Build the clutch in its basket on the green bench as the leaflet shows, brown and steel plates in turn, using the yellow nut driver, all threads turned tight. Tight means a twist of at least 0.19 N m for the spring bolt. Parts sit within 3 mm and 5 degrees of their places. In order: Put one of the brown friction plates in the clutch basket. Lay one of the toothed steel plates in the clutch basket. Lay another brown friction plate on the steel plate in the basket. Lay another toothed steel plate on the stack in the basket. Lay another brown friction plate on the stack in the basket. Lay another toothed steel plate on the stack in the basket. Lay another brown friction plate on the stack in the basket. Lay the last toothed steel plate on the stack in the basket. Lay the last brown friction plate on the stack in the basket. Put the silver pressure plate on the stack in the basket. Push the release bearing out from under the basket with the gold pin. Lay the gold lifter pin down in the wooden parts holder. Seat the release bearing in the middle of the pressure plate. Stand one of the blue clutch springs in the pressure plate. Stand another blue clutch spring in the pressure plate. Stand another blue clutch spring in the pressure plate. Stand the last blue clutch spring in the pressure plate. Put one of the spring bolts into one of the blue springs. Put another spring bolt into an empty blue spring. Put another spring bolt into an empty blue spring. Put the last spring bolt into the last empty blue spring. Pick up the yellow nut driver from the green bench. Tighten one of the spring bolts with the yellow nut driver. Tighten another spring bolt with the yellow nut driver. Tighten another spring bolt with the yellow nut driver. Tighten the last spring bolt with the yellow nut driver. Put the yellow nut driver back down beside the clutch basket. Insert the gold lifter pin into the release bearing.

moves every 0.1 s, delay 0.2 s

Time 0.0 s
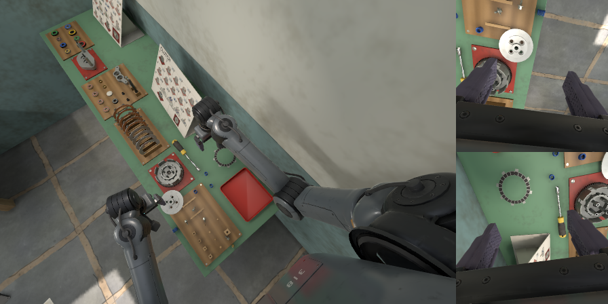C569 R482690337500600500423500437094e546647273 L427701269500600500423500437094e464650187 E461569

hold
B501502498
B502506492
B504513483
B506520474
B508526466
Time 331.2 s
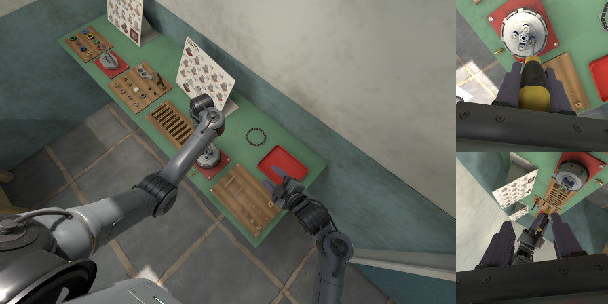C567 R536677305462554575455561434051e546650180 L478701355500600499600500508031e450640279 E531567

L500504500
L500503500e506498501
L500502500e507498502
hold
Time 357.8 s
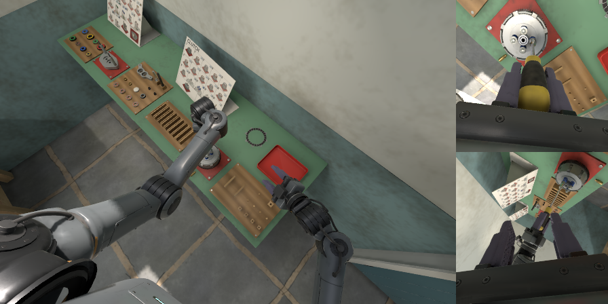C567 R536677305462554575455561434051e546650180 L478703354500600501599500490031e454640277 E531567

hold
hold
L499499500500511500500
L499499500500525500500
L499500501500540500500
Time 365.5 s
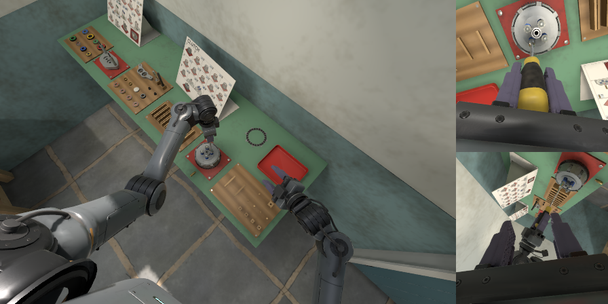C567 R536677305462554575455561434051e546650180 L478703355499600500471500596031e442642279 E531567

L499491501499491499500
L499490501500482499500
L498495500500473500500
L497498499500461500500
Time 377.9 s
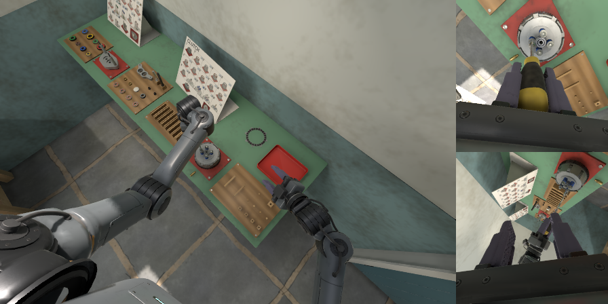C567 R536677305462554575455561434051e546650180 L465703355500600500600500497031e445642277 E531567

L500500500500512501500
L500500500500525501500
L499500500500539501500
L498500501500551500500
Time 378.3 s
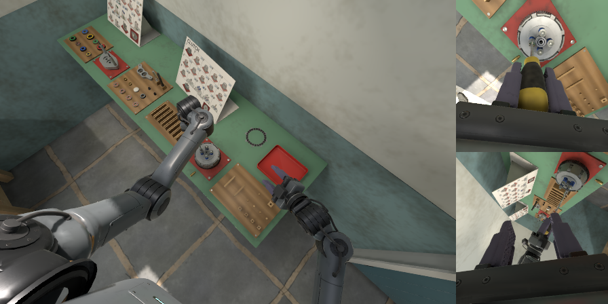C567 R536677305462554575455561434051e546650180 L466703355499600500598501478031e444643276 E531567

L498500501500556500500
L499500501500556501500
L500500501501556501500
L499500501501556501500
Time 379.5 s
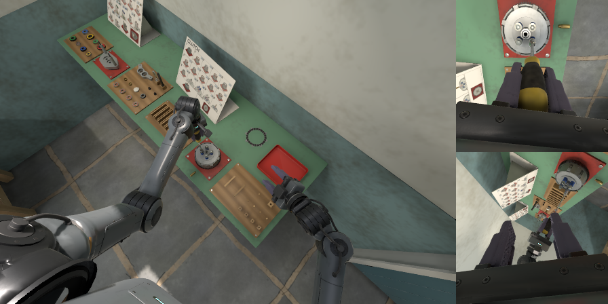C567 R536677305462554575455561434051e546650180 L465703356500600500408500461031e439646269 E531567

L501500500500556500500
L501500501500556500500
L500500500500556500500
L500500500500556500500e500497511
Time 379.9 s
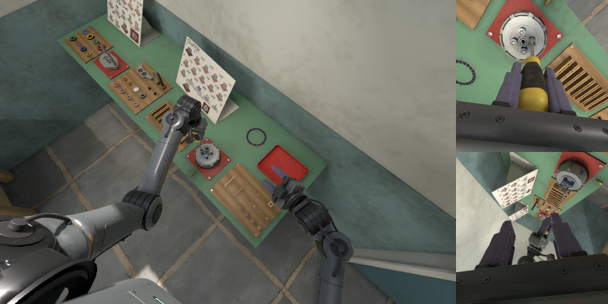C567 R536677305462554575455561434051e546650180 L466703356500600499410500544030e439646271 E531567

L500500500500556500500
L500500500500556500500
L500500499501556501500
L500500499500556501500
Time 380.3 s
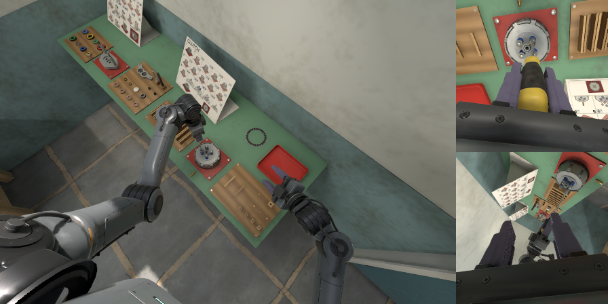C567 R536677305462554575455561434051e546650180 L466703356500600499475501597030e440644275 E531567

L499500500500556500500
L499500500500556500500e496496509
L499500500501555500500e497499501
L499500500501555501500e497501499
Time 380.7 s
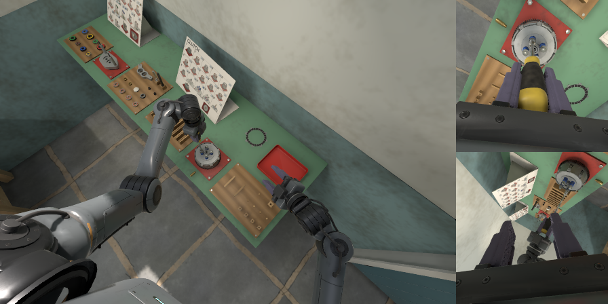C567 R536677305462554575455561434051e546650180 L466703355500600499557501582030e439641281 E531567

L499500500501556501500e497501499
L499500500500554500500e498502498
L499500501500542500500e498501497
L500500500501528500500
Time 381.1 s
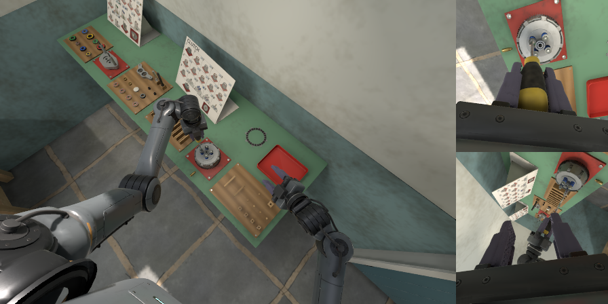C567 R536677305462554575455561434051e546650180 L465703355499600499599501513030e438641280 E531567

L500500500501514500500
hold
hold
L500498501501498500500
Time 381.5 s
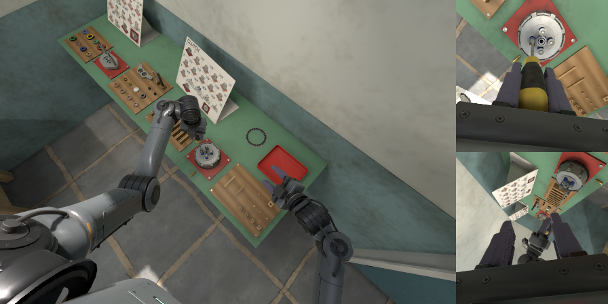C567 R536677305462554575455561434051e546650180 L465703355499600500599501487030e438641281 E531567

L500497501500496500500
L500495501500491501500
L501494500500485501500
L500496500501471500500
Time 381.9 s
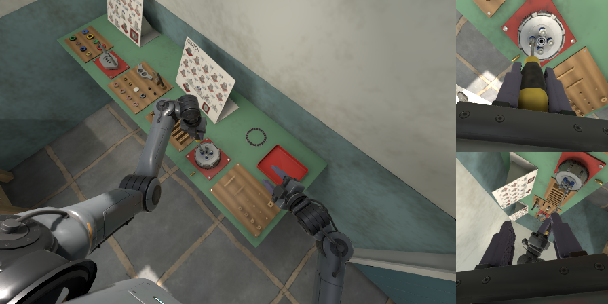C567 R536677305462554575455561434051e546650180 L466702355499600499600501494030e439642280 E531567

L500498500501458500500
L500499500500450500500
L501499501500446500500
L501499501500445500500
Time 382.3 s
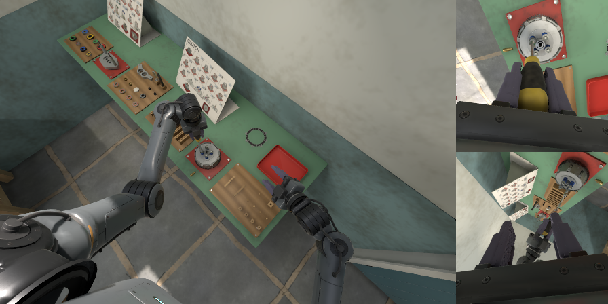C567 R536677305462554575455561434051e546650180 L466701355499600499586501550030e441643276 E531567

L500500501500445500500
L499499501501445500500
L499499501501444500500
L500500500500444500500
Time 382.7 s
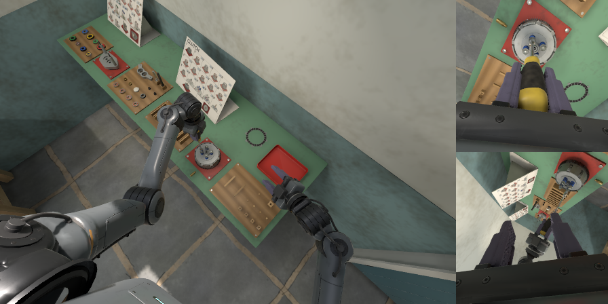C567 R536677305462554575455561434051e546650180 L466701356500600499520501598030e441645272 E531567

L500499501500444500500
L499499500500444500500
L499500500500445500500
L500500500500445500500
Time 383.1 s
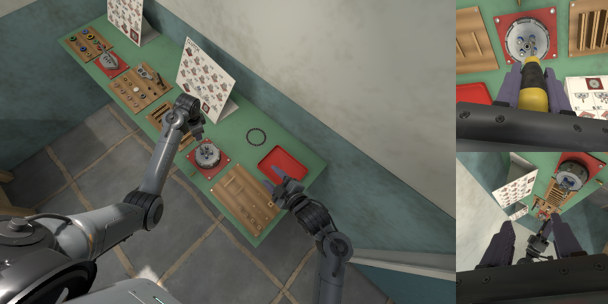C567 R536677305462554575455561434051e546650180 L465700356501600500438501579030e440646269 E531567

L500499501501444500500
L499499500500444500500
L499499499500444500500
L500499500500445500500
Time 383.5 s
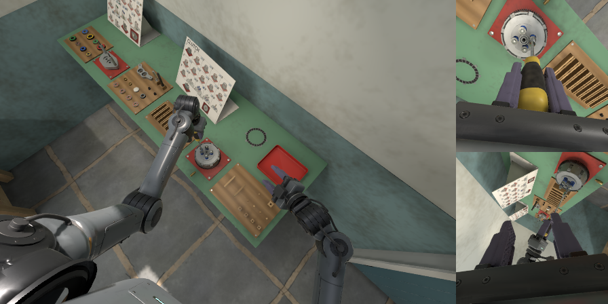C567 R536677305462554575455561434051e546650180 L465700356501600501400501505031e439646269 E531567

L500499500500445500500
L500499499500444500500
L500499499500444500500
L500500500500445500500
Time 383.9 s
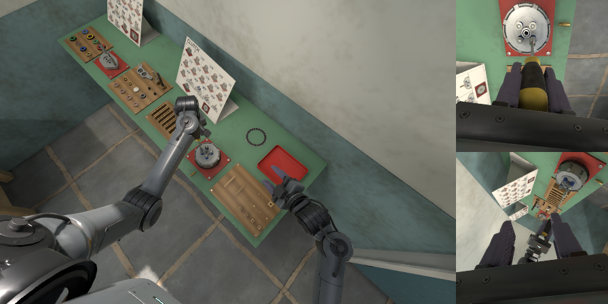C567 R536677305462554575455561434051e546650180 L465700355500600501430501428031e439646271 E531567

L500500500500445500500
L500499500500444500500
L500499499500444500500
L501499500500444500500
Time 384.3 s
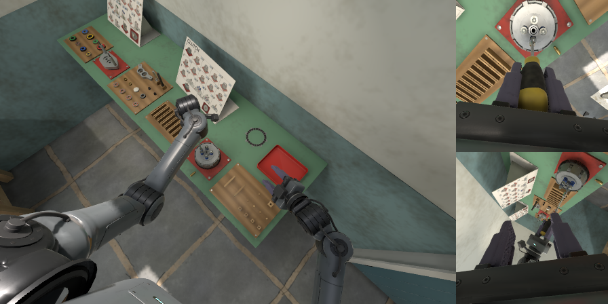C567 R536677305462554575455561434051e546650180 L465700355499600501508501400031e441644275 E531567

L501499500500445500500e502497508
L501499500500445500500e498500502
L500500499500445500500e498500501
L500500500500450500500e501500500
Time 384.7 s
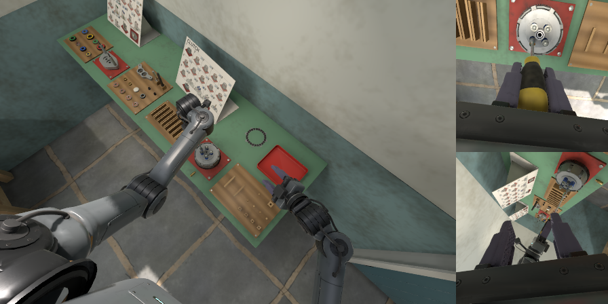C567 R536677305462554575455561434051e546651180 L465700355499600501580501440031e442642279 E531567

L501501501500458500500e502499500
L500503500500475500500
L500503500
hold
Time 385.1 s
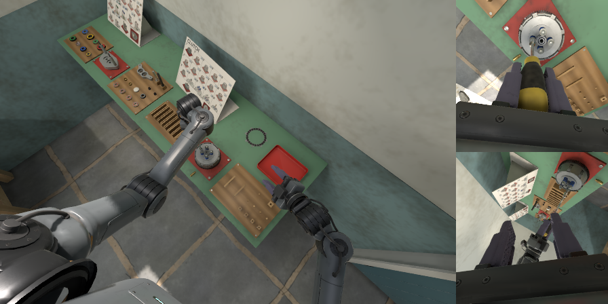C567 R536677305462554575455561434051e546650180 L466701355499600500600501497030e443642279 E531567

hold
L500500500500500500500
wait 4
L500501500
L500502499
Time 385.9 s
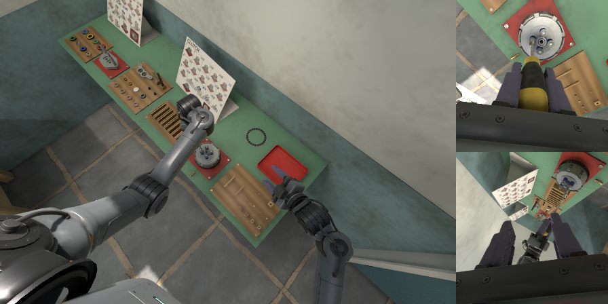C567 R536677305462554575455561434051e546650180 L466701355499600500600501497030e444642278 E531567

L500503499e500503496
L500504500
L500503500
L500502500
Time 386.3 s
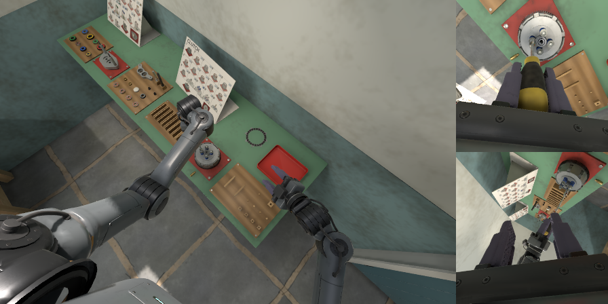C567 R536677305462554575455561434051e546651180 L466702355499600500600501497030e444642277 E531567

hold
hold
hold
L500500500500512500500
L499500500500526500500
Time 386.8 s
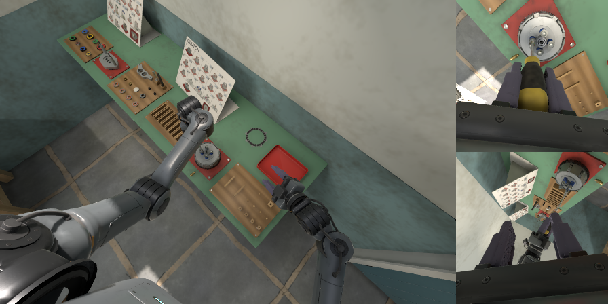C567 R536677305462554575455561434051e546650180 L466703355499600500600501497030e445642277 E531567

L499499500500539500500
L499499500500550500500
L499499500500556501500
L499499500500556501500
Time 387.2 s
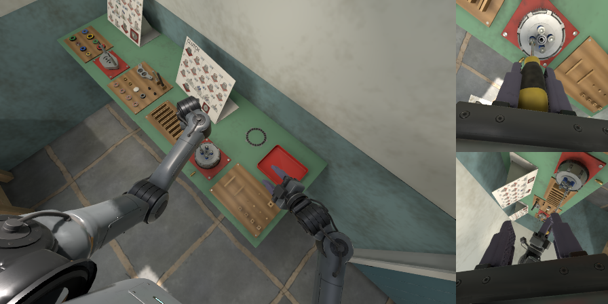C567 R536677305462554575455561434051e546650180 L465703355499600500588501453030e442644274 E531567

L499499501500556500500
L499499501500556500500
L499499501500556501500
L500500502500556501500
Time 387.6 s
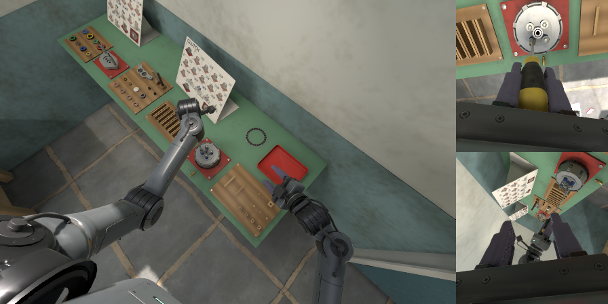C567 R536677305462554575455561434051e546650180 L465703355500600501522501402030e439646269 E531567

L500500502500556500500
L500500501500556500500
L501500501501556500500
L501500501501556500500
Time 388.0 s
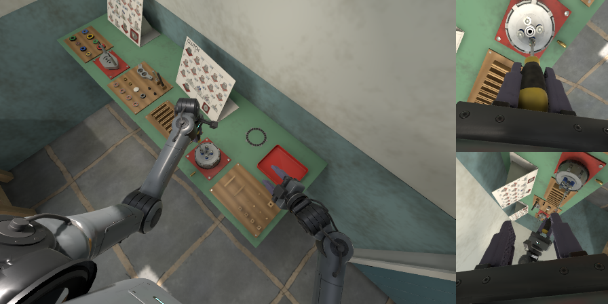C567 R536677305462554575455561434051e546650180 L465703355500600501441501420030e439647268 E531567

L501500501500556500500
L501500501500556500500
L501500501500556500500
L501500500500556500500
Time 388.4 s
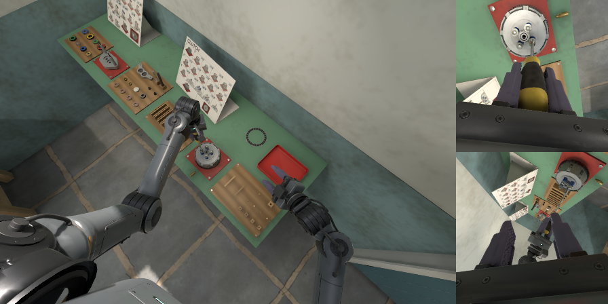C567 R536677305462554575455561434051e546650180 L465703356501600500400501492030e439646269 E531567

L501500500500556499500
L501500500500556500500e501495512
L502500499500556500500
L501500499500556500500
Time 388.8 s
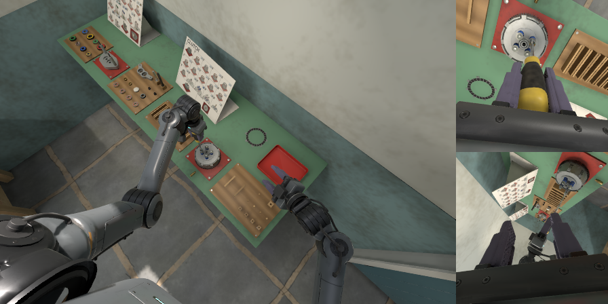C567 R536677305462554575455561434051e546650180 L465703356501600500429501571030e440645273 E531567

L501500499500556500500
L500500499500556500500
L500500499500556500500
L500500499500556500500e498497507
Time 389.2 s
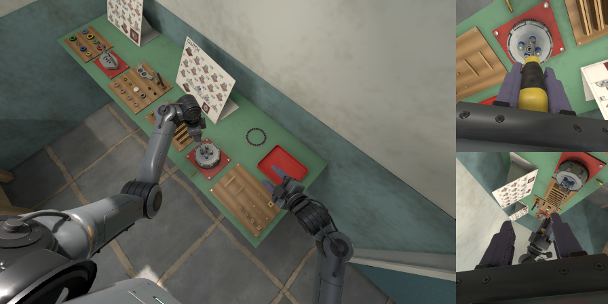C567 R536677305462554575455561434051e546650180 L466703355500600499507501600030e439642279 E531567

L500500500500556500500e500500500
L500500499500556500500e499501499
L499500499500556500500e499501499
L499500499500554500500e499501499
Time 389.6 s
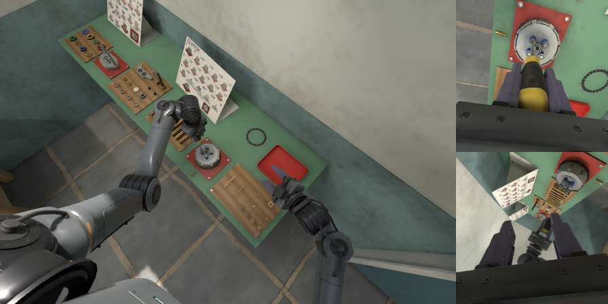C567 R536677305462554575455561434051e546650180 L466703355499600499580501560030e438641281 E531567

L499500500500542500500e499501498
L500500500500528500500
L500500500500515500500
hold
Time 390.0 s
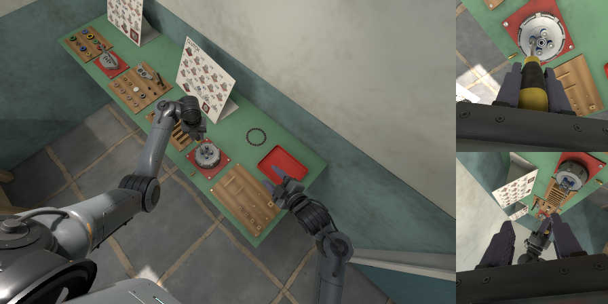C567 R536677305462554575455561434051e546650180 L465703355499600499600501494030e438641281 E531567

hold
L500498500500498500500
L500497500500495500500
L500495500500491500500
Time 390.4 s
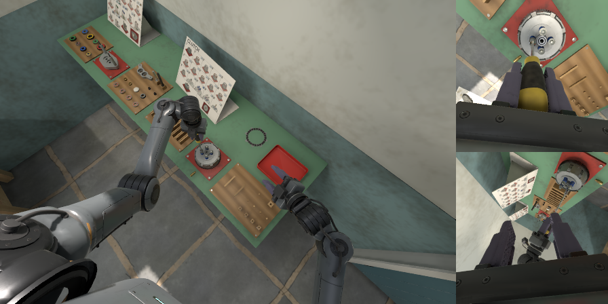C567 R536677305462554575455561434051e546650180 L465703355499600500599501486030e438641281 E531567

L500494501500485500500
L500496501500472500500
L500498500500458500500
L501499500500450500500
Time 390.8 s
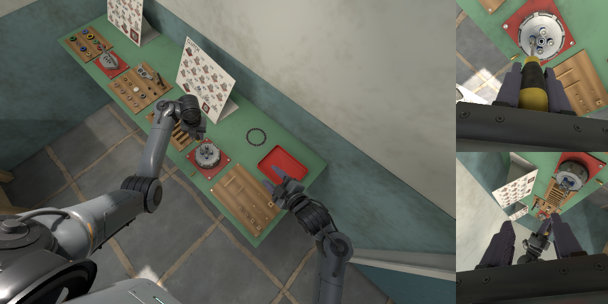C567 R536677305462554575455561434051e546650180 L465701355499600499600501505030e440642279 E531567

L500499501500446500500
L501499501500445500500
L500500500500445500500
L500500501501444500500
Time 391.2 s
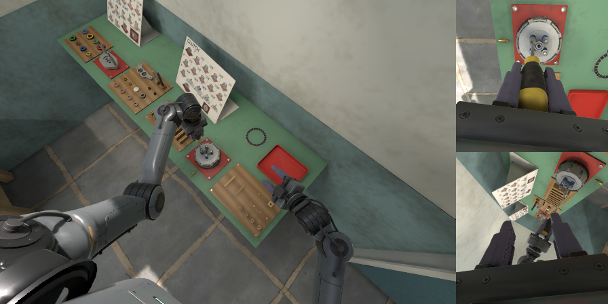C567 R536677305462554575455561434051e546650180 L466701355500600499568501574030e441644274 E531567

L500499501501444500500
L500499501500444500500
L500499501500445500500
L499499501500445500500
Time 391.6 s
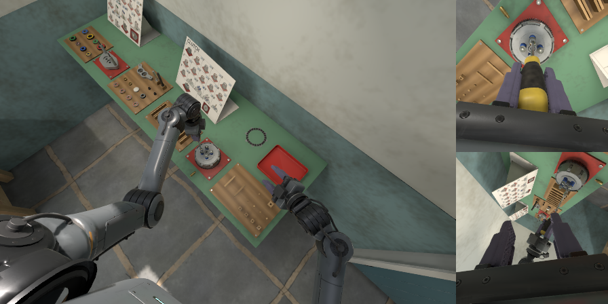C567 R536677305462554575455561434051e546650180 L466701355501600500489501599030e440646270 E531567

L499500500500444500500
L499499501500444500500
L499499501500445500500
L499499500500445500500
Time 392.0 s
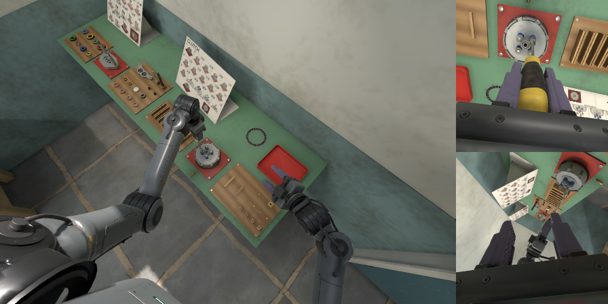C567 R536677305462554575455561434051e546650180 L465701356501600500418501557030e439646268 E531567

L499500499500445500500
L499500500500444500500
L500499500500444500500
L500499500500444500500
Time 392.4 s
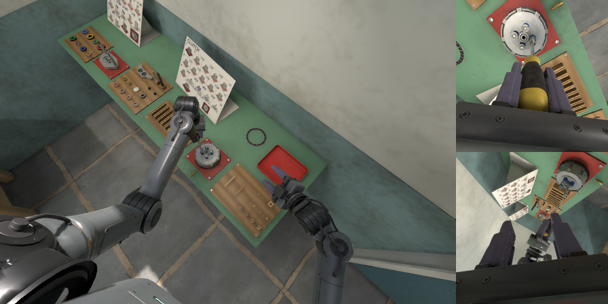C567 R536677305462554575455561434051e546650180 L465701356501600501403501476030e439646269 E531567

L500499499500444500500
L500499499500444500500
L500499499500445500500
L500499500499444500500
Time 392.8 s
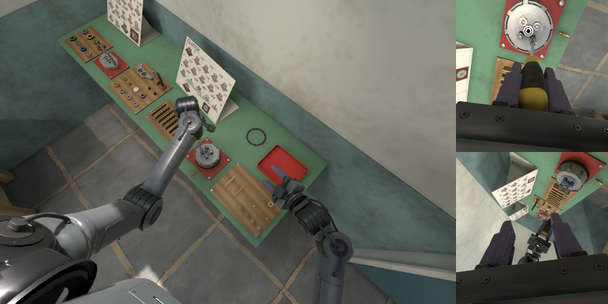C567 R536677305462554575455561434051e546650180 L465700355500600502455501411030e439645272 E531567

L500499500500444500500
L501499500500444500500
L501500499500445500500e504496508
L501499500500445500500e500499503
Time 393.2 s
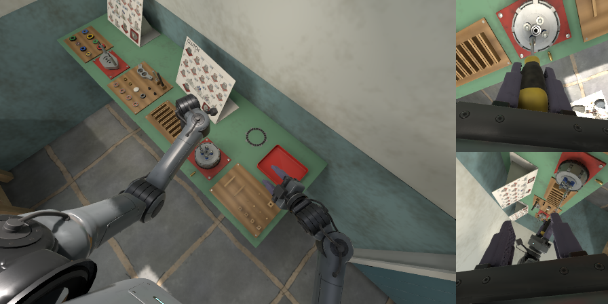C567 R536677305462554575455561434051e546650180 L465700355499600501538501407030e442642278 E531567

L500500499499445500500e499500501
L500500500500450500500e501499501
L500501501500459500500e502500500
L501502500500476500500
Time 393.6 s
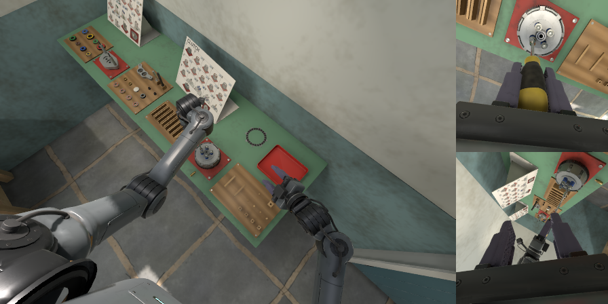C567 R536677305462554575455561434051e546650180 L465700355499600499594501466030e442642279 E531567

L501503500500491500500
hold
L500500500
hold
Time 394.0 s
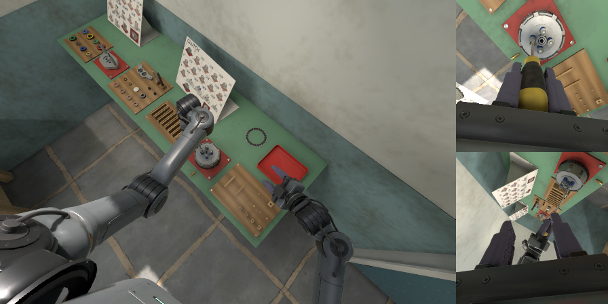C567 R536677305462554575455561434051e546650180 L466701355499600499600501496030e444642278 E531567

hold
L500500500
L499501500
L499503500
L500504500
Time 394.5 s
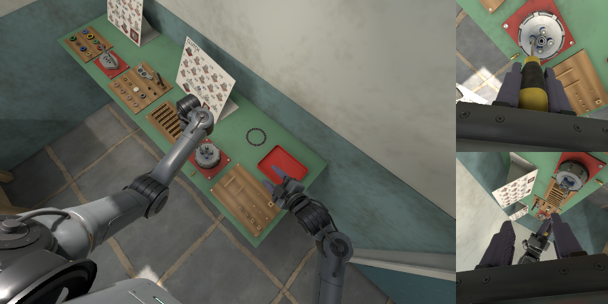C567 R536677305462554575455561434051e546650180 L465701355499600499600501496030e444642278 E531567

L500504500
L500503500
hold
hold
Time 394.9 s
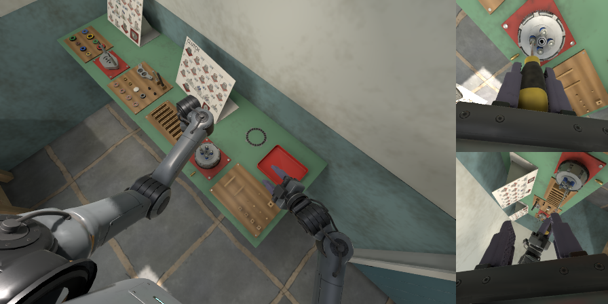C567 R536677305462554575455561434051e546650180 L465703355499600499600501496030e445642278 E531567

hold
L499499500500511500500
L499499500500524500500
L499500500500538500500
